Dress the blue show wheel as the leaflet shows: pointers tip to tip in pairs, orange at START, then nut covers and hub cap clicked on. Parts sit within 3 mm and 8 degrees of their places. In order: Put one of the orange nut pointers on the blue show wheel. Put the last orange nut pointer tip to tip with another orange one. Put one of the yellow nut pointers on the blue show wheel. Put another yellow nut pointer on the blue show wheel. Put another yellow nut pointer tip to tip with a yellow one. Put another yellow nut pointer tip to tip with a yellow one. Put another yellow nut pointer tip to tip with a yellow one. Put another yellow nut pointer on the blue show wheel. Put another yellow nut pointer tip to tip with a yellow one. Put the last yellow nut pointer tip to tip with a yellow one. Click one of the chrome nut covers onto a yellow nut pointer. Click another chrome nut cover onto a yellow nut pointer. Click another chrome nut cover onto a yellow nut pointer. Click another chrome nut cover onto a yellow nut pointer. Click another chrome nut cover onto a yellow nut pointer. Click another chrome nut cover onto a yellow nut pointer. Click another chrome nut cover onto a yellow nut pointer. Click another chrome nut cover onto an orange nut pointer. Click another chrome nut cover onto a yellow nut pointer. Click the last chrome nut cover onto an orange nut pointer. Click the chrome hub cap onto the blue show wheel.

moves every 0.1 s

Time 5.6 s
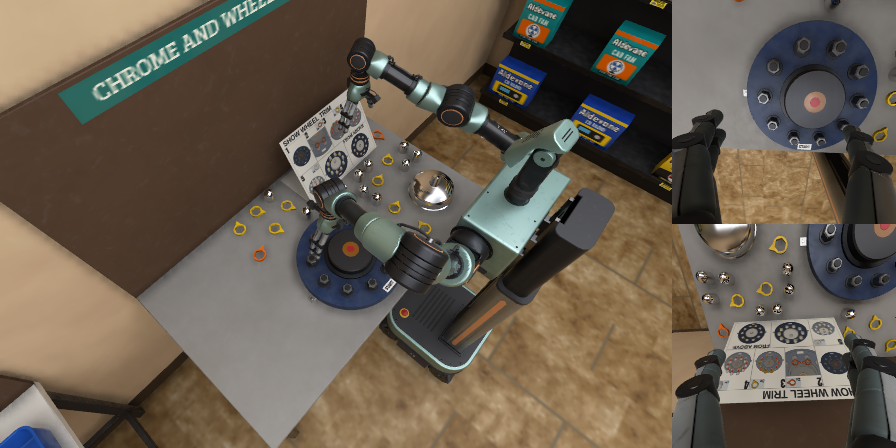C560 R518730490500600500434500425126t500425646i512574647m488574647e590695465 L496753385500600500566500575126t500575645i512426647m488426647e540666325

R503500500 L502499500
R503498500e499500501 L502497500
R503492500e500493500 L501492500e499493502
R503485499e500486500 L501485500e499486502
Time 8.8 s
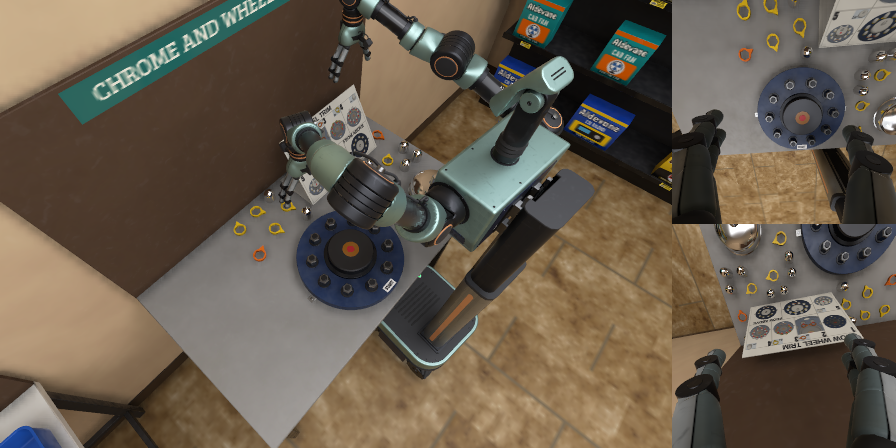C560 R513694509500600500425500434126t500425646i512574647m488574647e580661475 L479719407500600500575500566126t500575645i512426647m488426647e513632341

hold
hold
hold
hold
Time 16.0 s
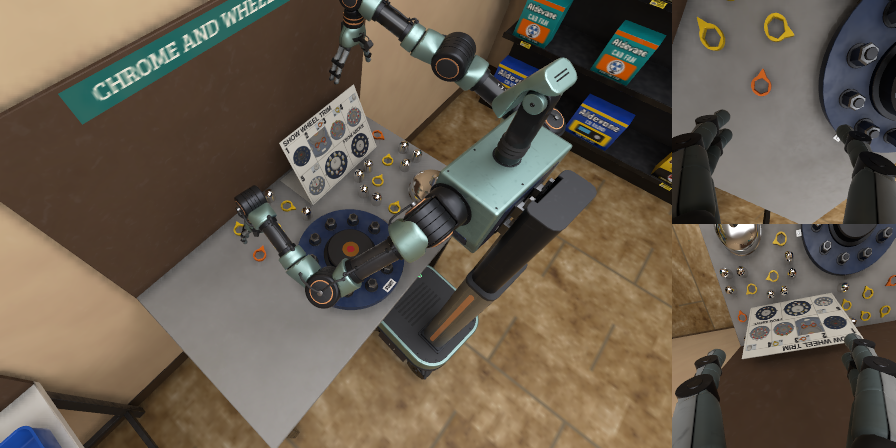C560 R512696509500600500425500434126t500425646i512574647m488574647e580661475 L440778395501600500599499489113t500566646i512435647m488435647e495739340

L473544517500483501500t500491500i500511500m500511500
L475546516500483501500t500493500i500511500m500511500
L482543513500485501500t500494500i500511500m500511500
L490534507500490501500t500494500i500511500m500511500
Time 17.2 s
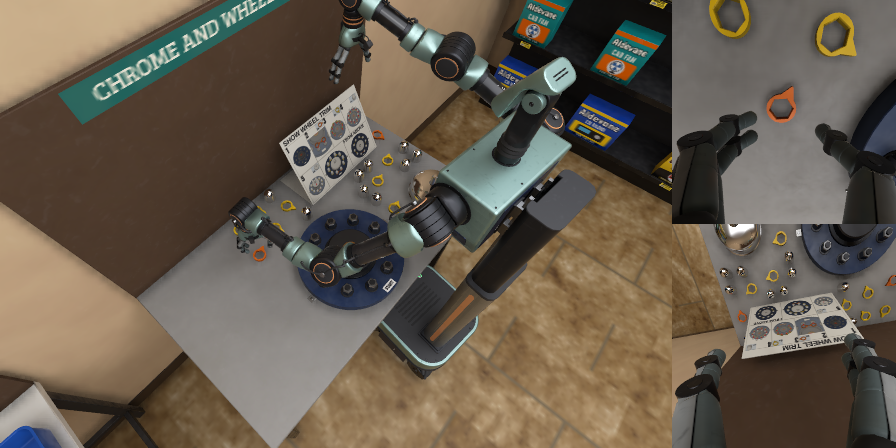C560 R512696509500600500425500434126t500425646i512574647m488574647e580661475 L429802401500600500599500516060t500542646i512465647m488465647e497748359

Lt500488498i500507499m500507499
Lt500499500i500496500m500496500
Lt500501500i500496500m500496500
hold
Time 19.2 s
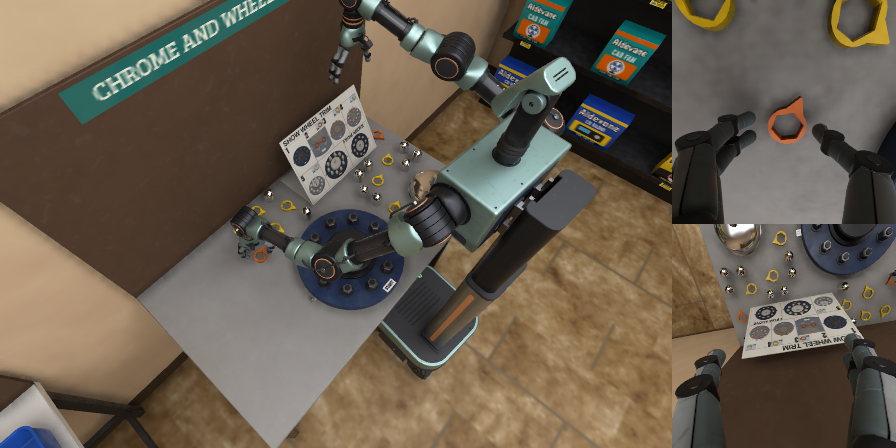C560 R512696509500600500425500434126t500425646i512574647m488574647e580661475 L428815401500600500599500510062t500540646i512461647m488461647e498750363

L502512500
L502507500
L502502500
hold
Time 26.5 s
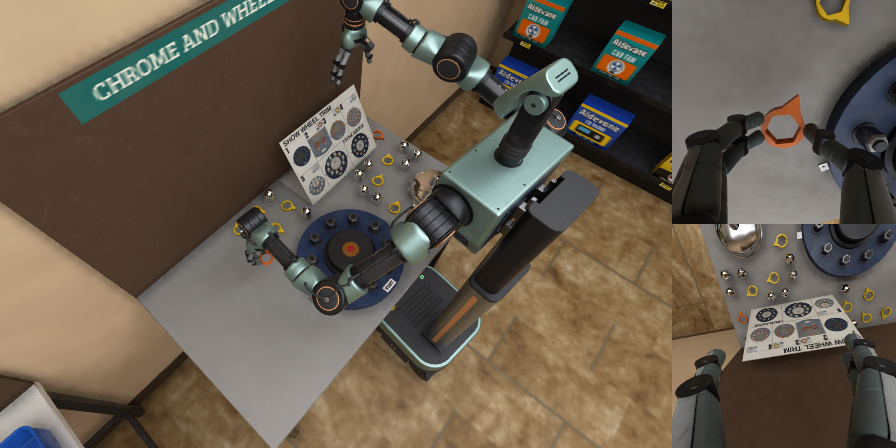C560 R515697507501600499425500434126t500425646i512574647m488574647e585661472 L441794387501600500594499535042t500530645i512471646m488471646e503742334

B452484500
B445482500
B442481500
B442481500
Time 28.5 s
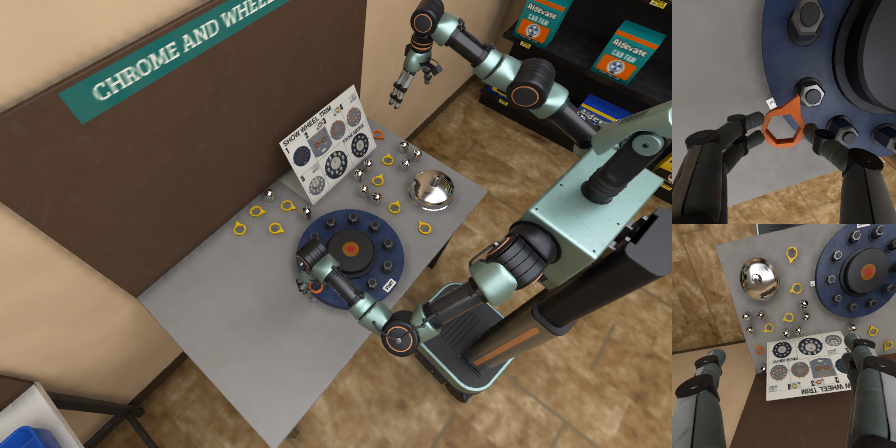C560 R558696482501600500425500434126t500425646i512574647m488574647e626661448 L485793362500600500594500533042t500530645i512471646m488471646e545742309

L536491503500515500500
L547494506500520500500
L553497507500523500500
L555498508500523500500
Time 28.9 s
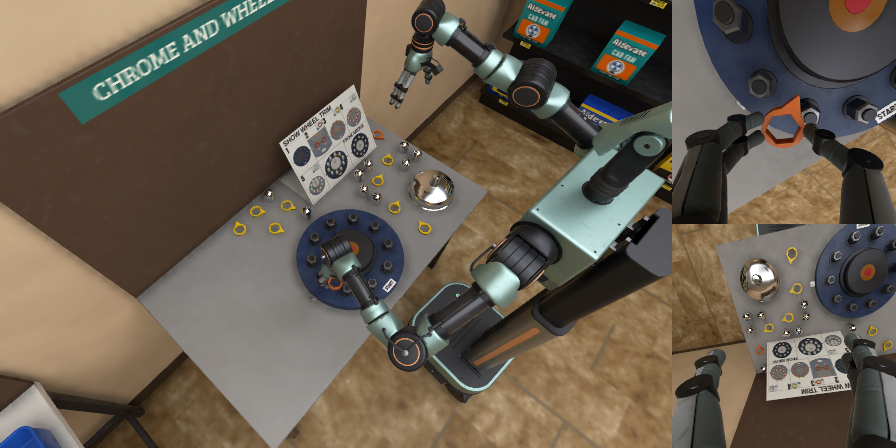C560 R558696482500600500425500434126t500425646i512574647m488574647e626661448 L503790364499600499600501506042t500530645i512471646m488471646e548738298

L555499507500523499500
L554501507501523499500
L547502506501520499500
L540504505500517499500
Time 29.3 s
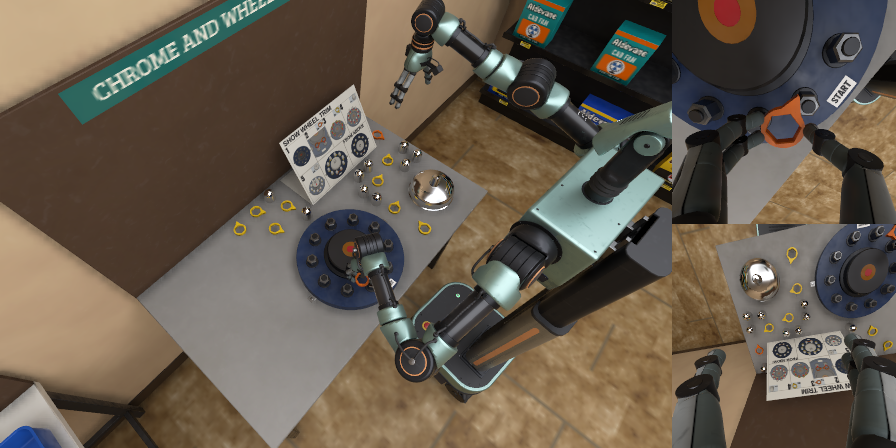C560 R558696482500600500425500434126t500425646i512574647m488574647e626661448 L525791367499600500596501474042t500530645i512471646m488471646e552738292

L525508503500511499500
L513511502500506500500
L505507501500502500500
hold
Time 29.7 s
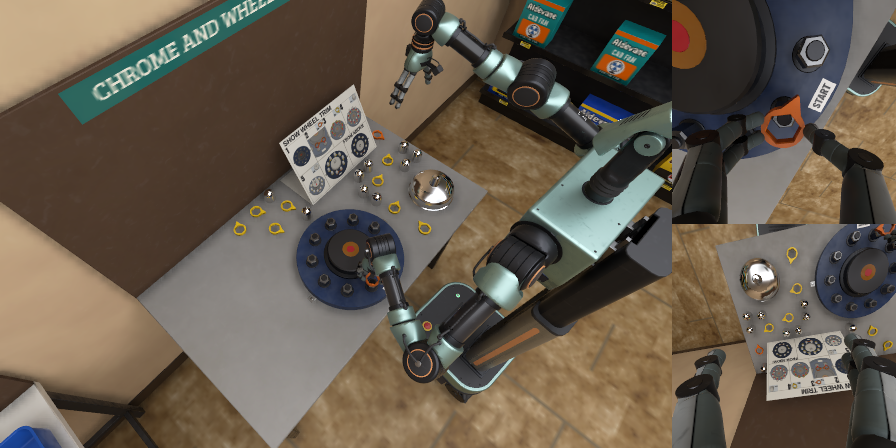C560 R558696482500600500425500434126t500425646i512574647m488574647e626662448 L532795368500600500593500463042t500530645i512471646m488471646e558745293

hold
hold
hold
L502507499
L502515499
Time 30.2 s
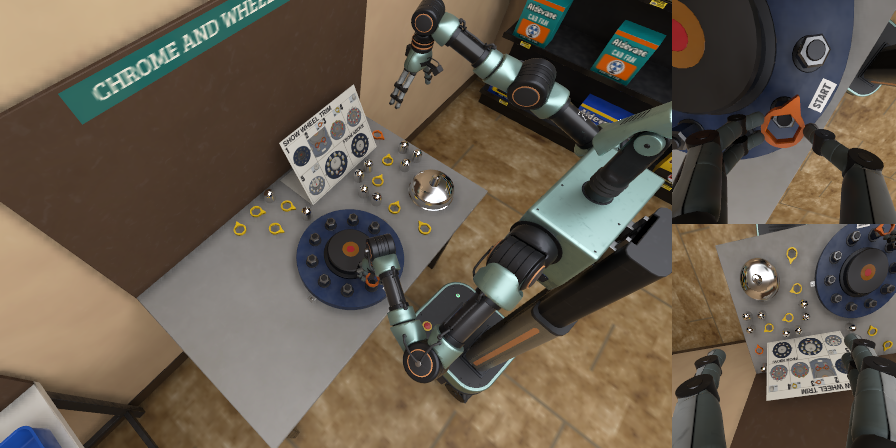C560 R558696482500600500425500434126t500425646i512574647m488574647e626661448 L532796368500600500593500463042t500530645i512471646m488471646e559746294

L502516499
L502514499
L501514500
L501515500
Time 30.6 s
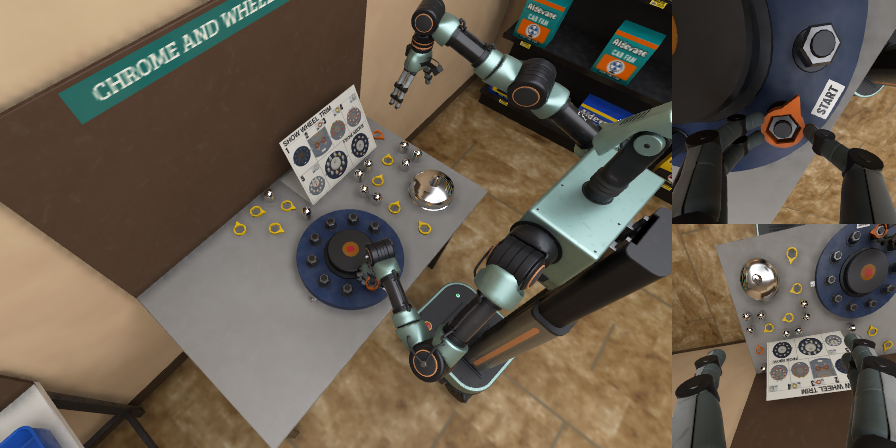C560 R558696482500600500425500434126t500425646i512574647m488574647e626661448 L532803368500600500593500463042t500530645i512471646m488471646e564751295

L501514500
L501511499t500492498i500507499m500507499
L502506500t500497500i500502500m500502500
Lt500501500i500499500m500499500
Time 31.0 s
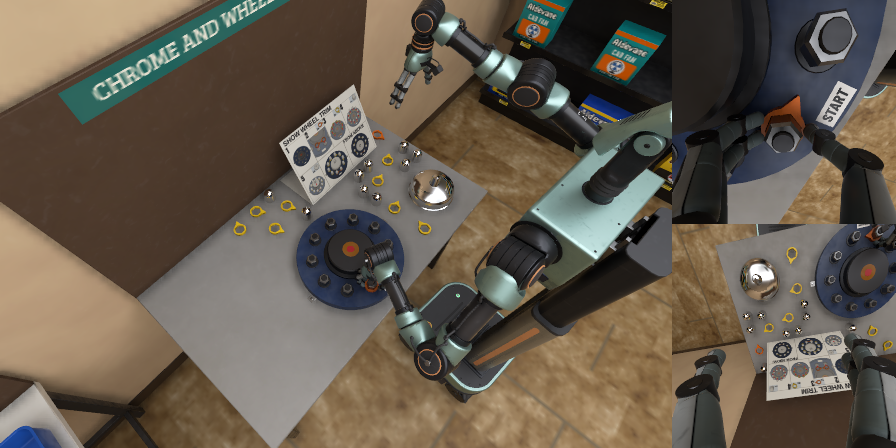C560 R558696482500600500425500434126t500425646i512574647m488574647e626661448 L532808368500600500593500463042t500530645i512471646m488471646e568755297

Lt500502500i500498500m500498500
L501500499t500503500i500497500m500497500
Lt500504500i500496500m500496500
Li500497500m500497500
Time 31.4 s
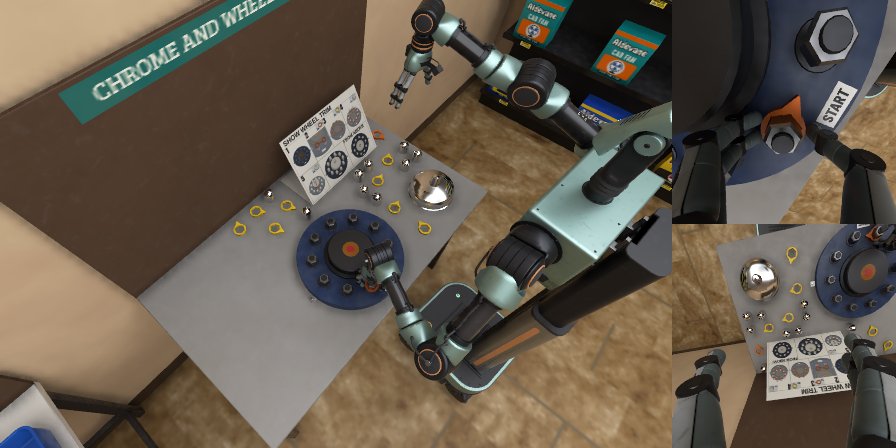C560 R558696482500600500425500434126t500425646i512574647m488574647e626662448 L532809368500600500593500463049t500533646i512468647m488468647e568755297

hold
hold
hold
L501487500
L501474500
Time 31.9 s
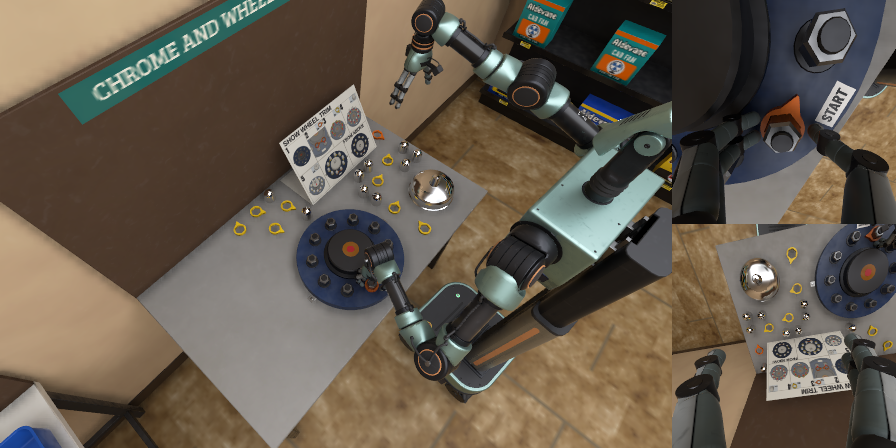C560 R558696482500600500425500434126t500425646i512574647m488574647e626662448 L532807368500600500593500463052t500535646i512466646m488466647e567754296

L501464500
L501460500
L501465500
L502477499
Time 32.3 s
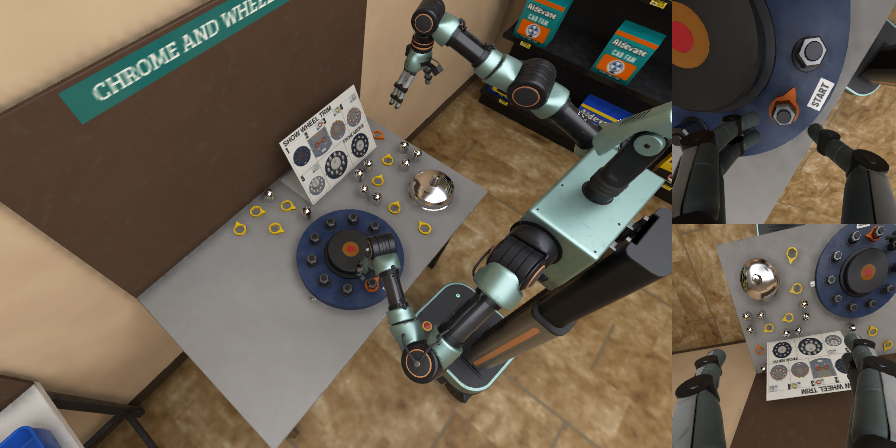C560 R558696482500600500425500434126t500425646i512574647m488574647e626661448 L532792368500600500593500463052t500535646i512466646m488466647e556742293

L501487499
L501495500
hold
hold
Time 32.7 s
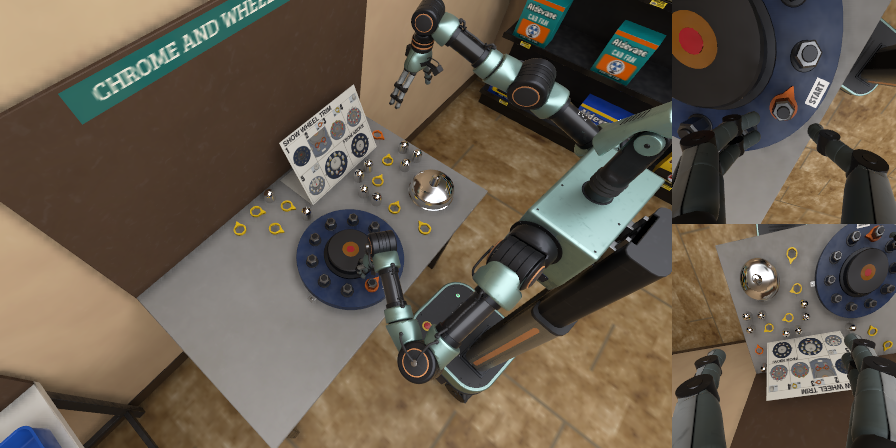C560 R558696482500600500425500434126t500425646i512574647m488574647e626661448 L532789368500600500593500463052t500535646i512466646m488466647e554739292

hold
B501500495
B504501485
B508502474
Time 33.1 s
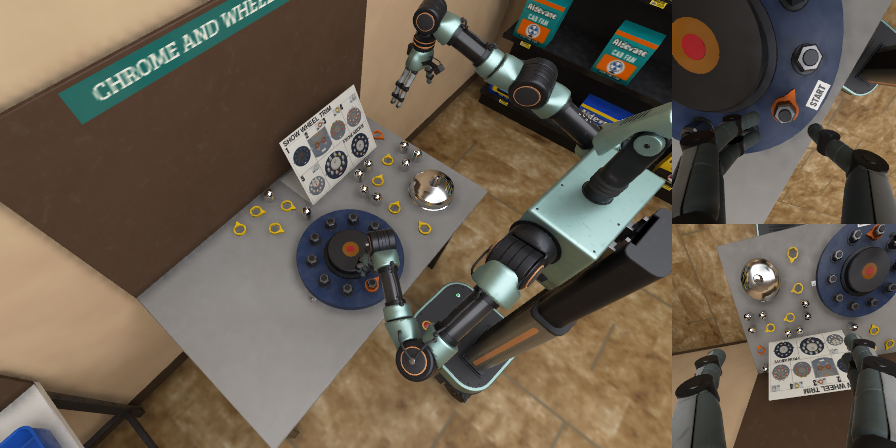C560 R560696484500600500424500435126t500425646i512574647m488574647e627661449 L532789371500600500592500462052t500535646i512466646m488466647e552739294

B511503463
B514503454
B517503445
B519504437
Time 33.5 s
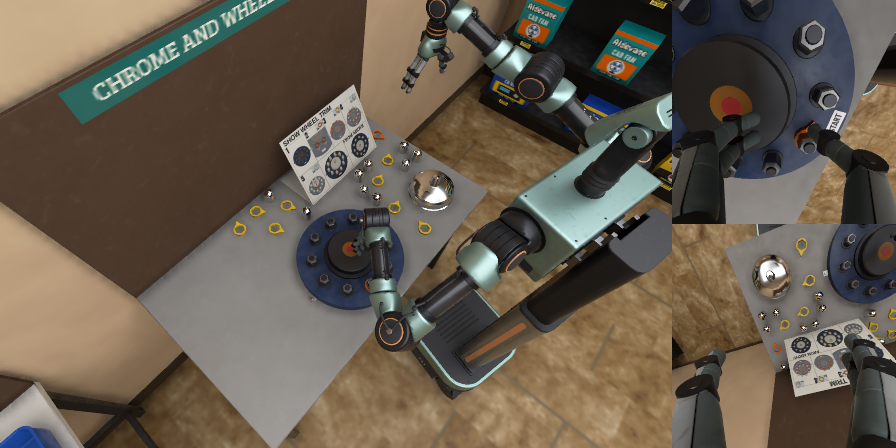C560 R572696500500600500416500446126t500425646i512574647m488574647e634662456 L529789392500600500586500450052t500535646i512466646m488466647e539739313

B520504432
B522504425
B523504423
B524504419
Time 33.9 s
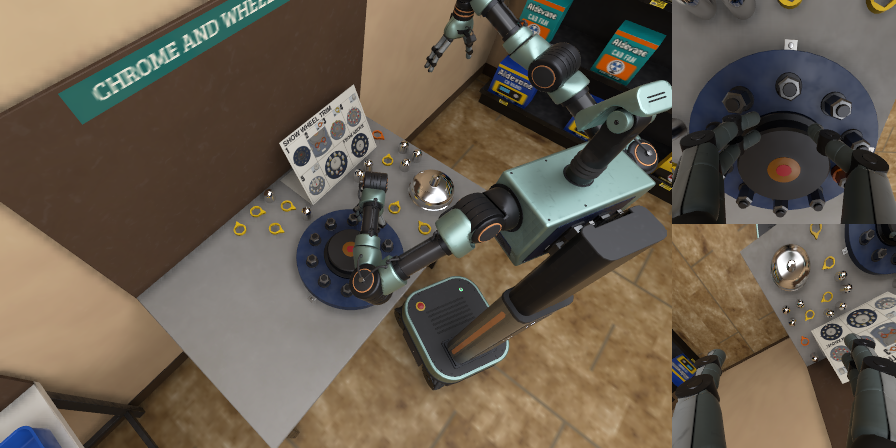C560 R596696521500600500406500465126t500425646i512574647m488574647e648662465 L531789425500600500574500432052t500535646i512466646m488466647e524739346

B524504419
B523504422
B522504425
B521504429
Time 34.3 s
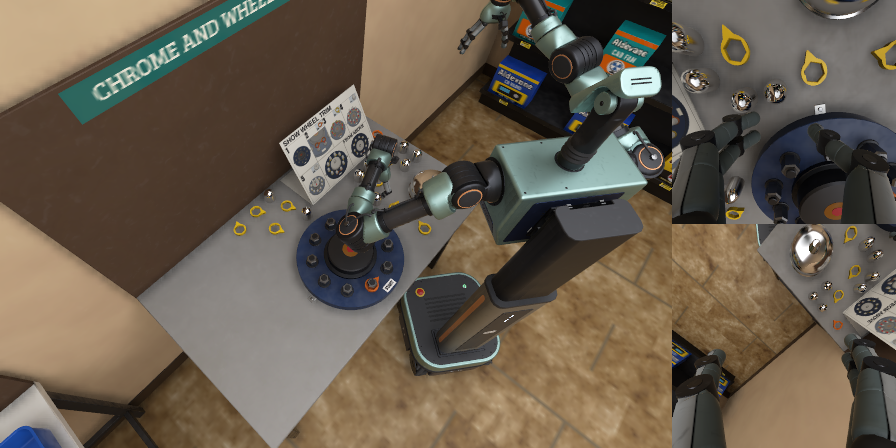C560 R628696539500600499401500488126t500425646i512574647m488574647e664661472 L541789461500600500556500417052t500535646i512466646m488466647e515739386

B520504434
B517504441
B515503449
B512503459
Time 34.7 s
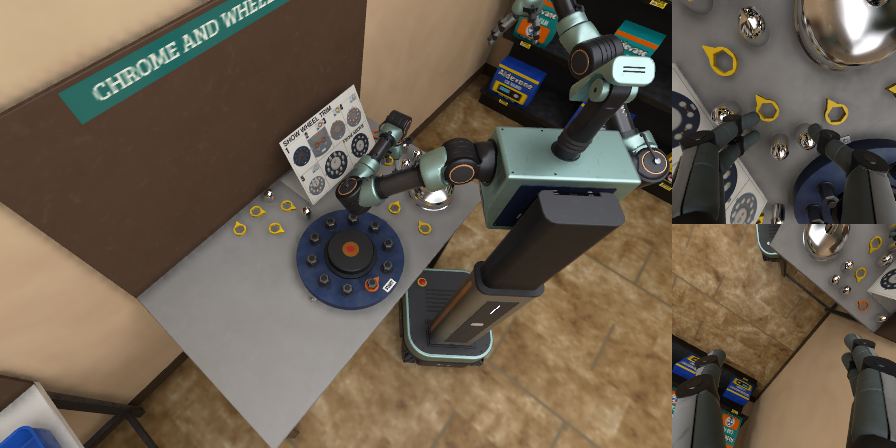C560 R653696547500600499400500506126t500425646i512574647m488574647e677661474 L554789485500600500540500408052t500535646i512466646m488466647e515739416

B510502468
B506501479
B503501489
hold
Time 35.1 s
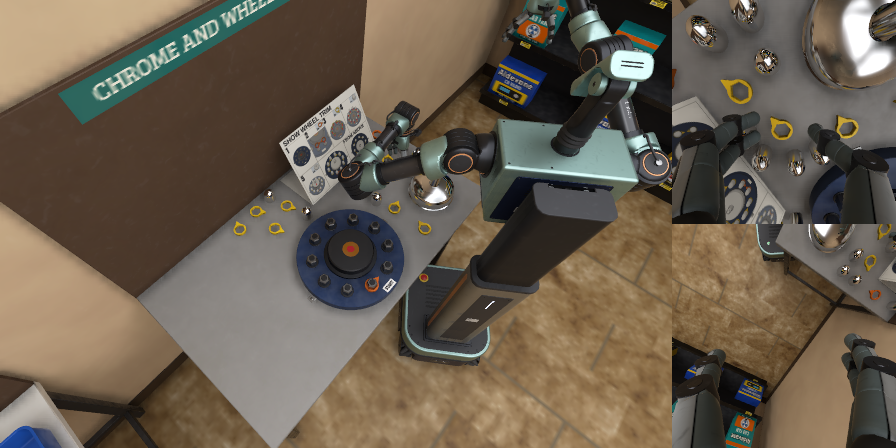C560 R664696549500600500401500513126t500425646i512574647m488574647e683661474 L561789494500600500533500406052t500535646i512466646m488466647e517739428

hold
hold
hold
hold
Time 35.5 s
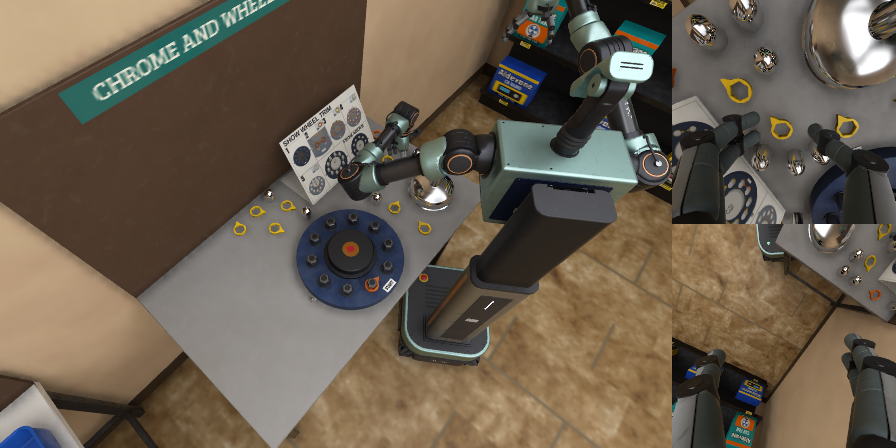C560 R663696548500600500401500513126t500425646i512574647m488574647e682661475 L560789494500600500533500406052t500535646i512466646m488466647e517739428

hold
hold
hold
L498500510503501501500
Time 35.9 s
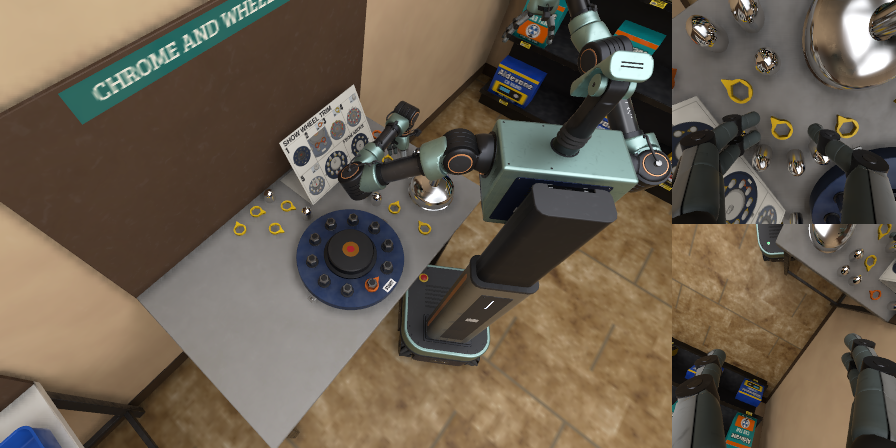C560 R664696548500600500401500513126t500425646i512574647m488574647e683661475 L560789494500600500533500406052t500535646i512466646m488466647e517739428

L495501525506502502500
L491503542508504503500
L488504554510505503500
L487505561508506503500
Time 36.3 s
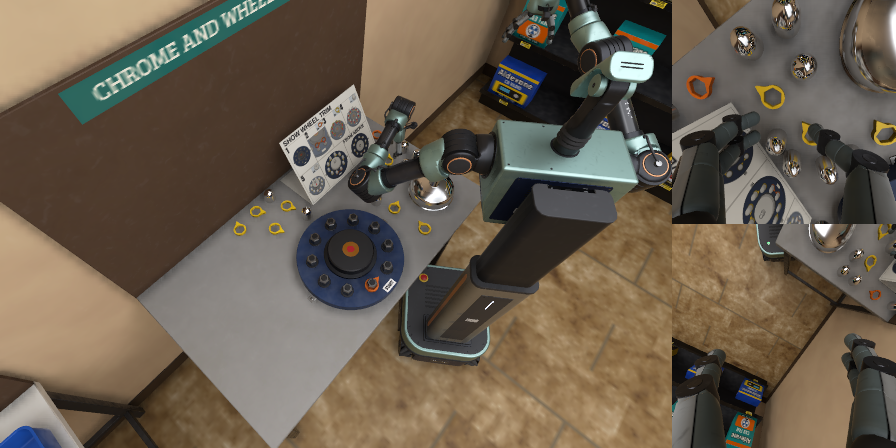C560 R664696548500600500401500513126t500425646i512574647m488574647e683662475 L557791511497599511528511405052t500535646i512466647m488466647e527751433

L486505562504506503500
L487506559500505501500
L488506556496505500500
L489508549494504499500
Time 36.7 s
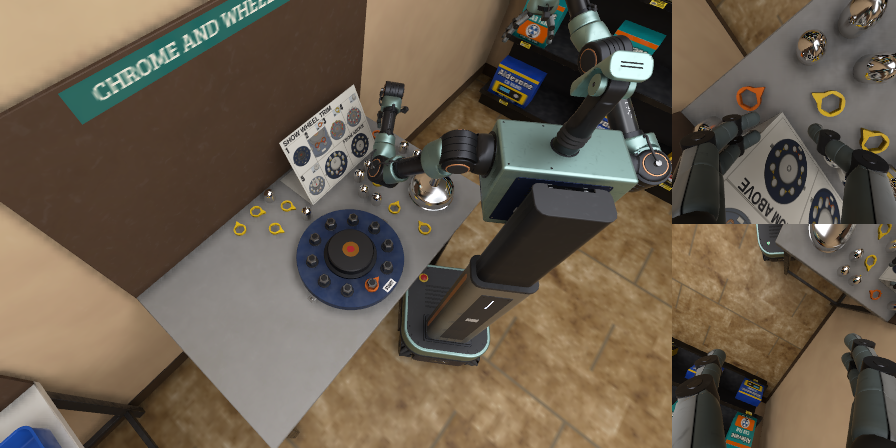C560 R664696549500600500401500513126t500425646i512574647m488574647e682661475 L551794537498599510520511403052t500535646i512466647m488466647e545756454

L491510541494504499500
L493512532494503499500
L496514519495502500500
L499514508498502500500
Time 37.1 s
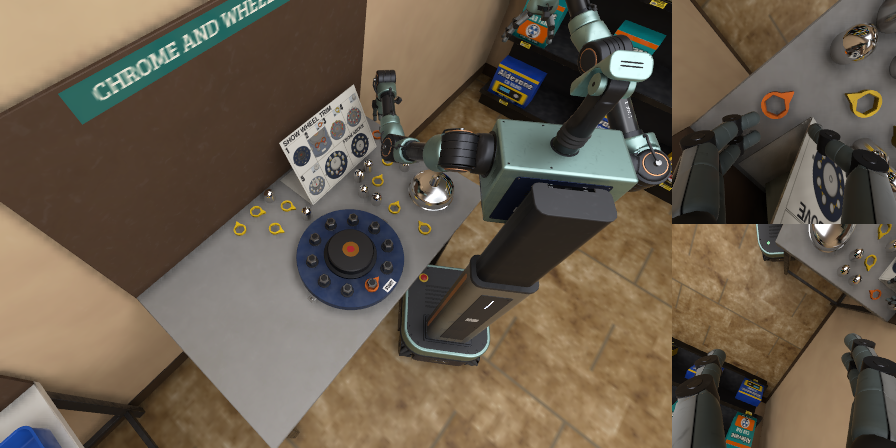C560 R664696549500600500401500513126t500425646i512574647m488574647e682661474 L548800551500600500516500401052t500535646i512466646m488466647e555749472

L500508501
hold
hold
hold
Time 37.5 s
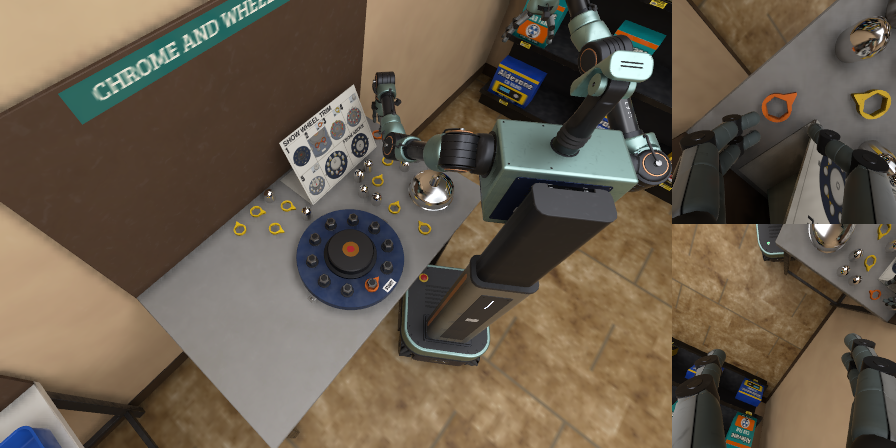C560 R664696548500600500401500513126t500425646i512574647m488574647e682661474 L548802552500600500515500401052t500535646i512466646m488466647e556749472

hold
L501502504500499500500
L502506508500498500500
L502513507
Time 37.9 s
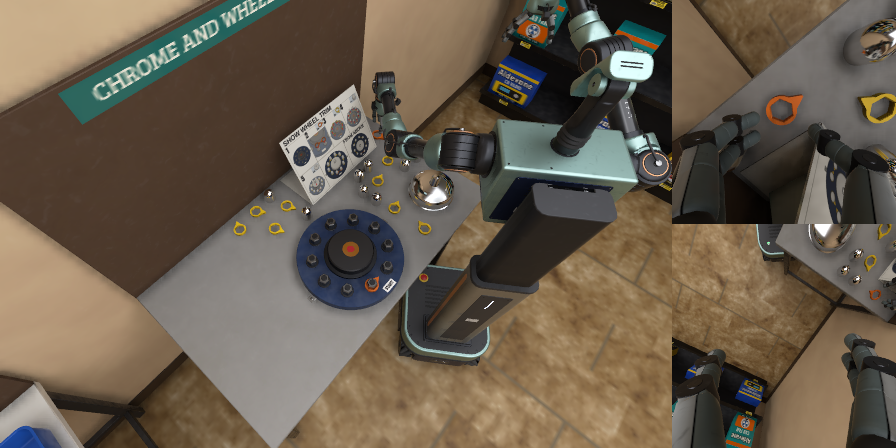C560 R664696549500600500401500513126t500425646i512574647m488574647e682661474 L548804554500600500517500401052t500535646i512466646m488466647e558748474

L502520502
L501526499500500501500
L501527499
L501521499
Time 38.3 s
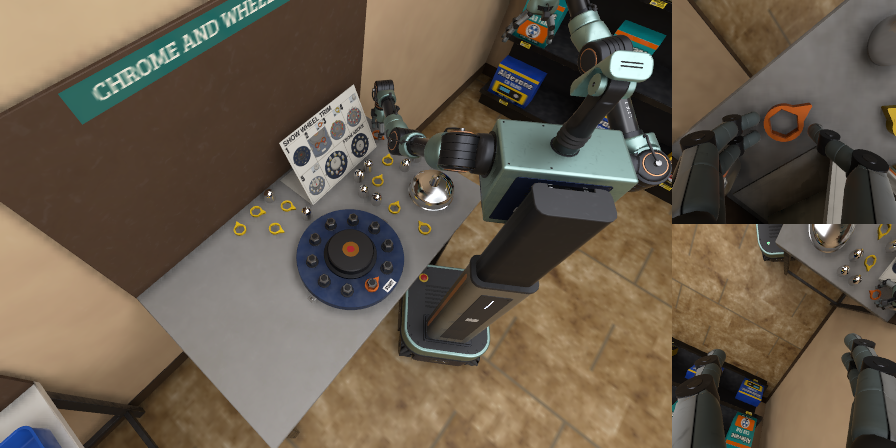C560 R664696549500600500401500513126t500425646i512574647m488574647e682661474 L548816555500600500517500401052t500535646i512466646m488466647e560747476

L500512498t500496500i500504500m500504500
L500505498t500495500i500505500m500505500
L501501498t500495500i500505500m500505500
Lt500495500i500505500m500505500
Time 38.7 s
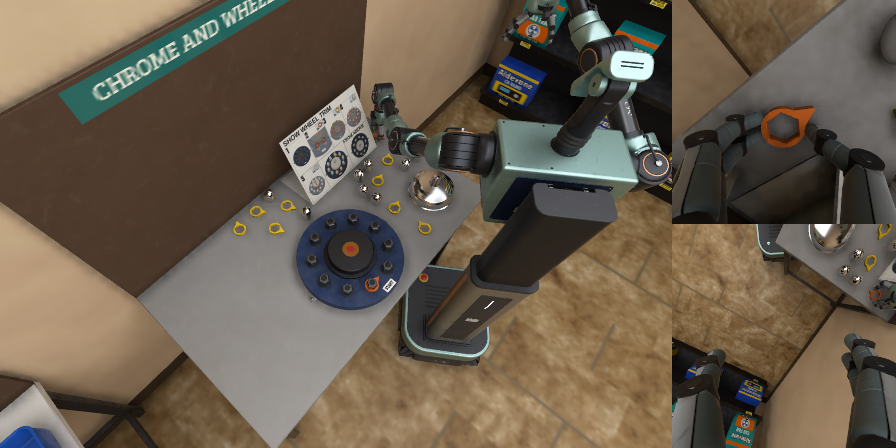C560 R664696548500600500401500513126t500425646i512574647m488574647e682661474 L548818555500600500516500401045t500531646i512469647m488470647e561747477

Lt500499500i500505500m500505500
Lt500496499i500503499m500503499
Lt500491498i500505499m500505499
Lt500487497i500507498m500507498
L501498498t500488497
L501486498t500488497i500509498m500509498
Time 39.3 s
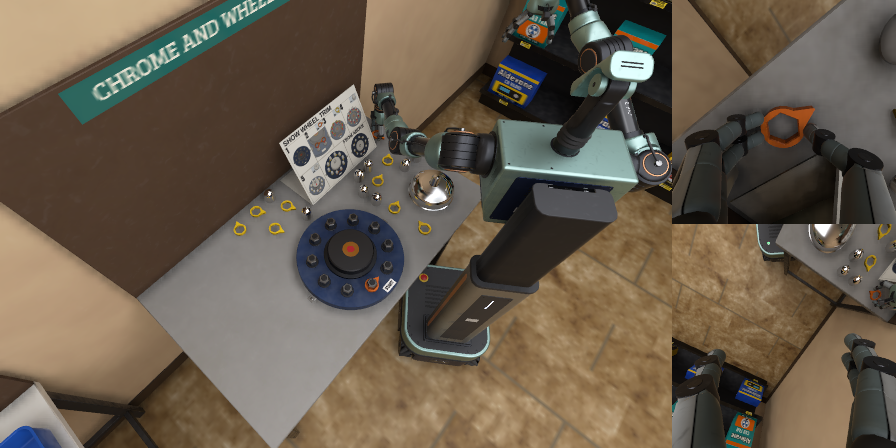C560 R664696548500600500401500513126t500425646i512574647m488574647e682661474 L548818555500600500516500401042t500530645i512470646m488471646e561747477

L502470497
L504451494
L508442488
L517453477
